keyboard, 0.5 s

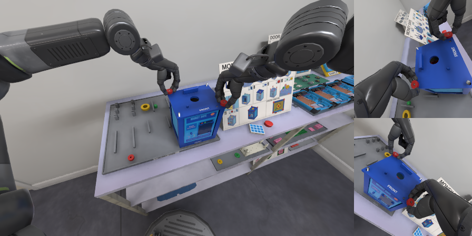R 149 251 308, 2 100 1, -38 -1 93, 19, tips 15 29 125, 24 63 126, 6 63 126, -10 40 66, -21 39 60. L -36 254 386, 2 100 1, -74 2 -67, 20, tips 15 -28 125, 24 -62 126, 7 -64 126, -10 -40 66, -21 -39 59. Base. Head 12 38. Camera 472, -2 73 69, 100 3 0

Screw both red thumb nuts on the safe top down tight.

R> x19 thumb 3 25 -8 index -2 -16 -4 middle -1 -8 -5 ring 0 0 -5 little 1 0 -5 L> x19 thumb 2 -27 -9 index -2 7 -4 middle 0 8 -5 ring 0 0 -2 little 1 -1 -3
